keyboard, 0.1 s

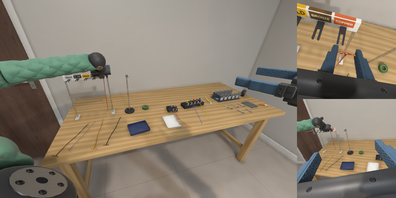R 268 98 298, -55 7 83, 83 -5 55, 110. L -311 265 799, -20 64 74, 97 0 26, 34. Camera 630, 0 48 87, 100 0 0

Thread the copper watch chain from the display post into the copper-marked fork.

L> a4 x34
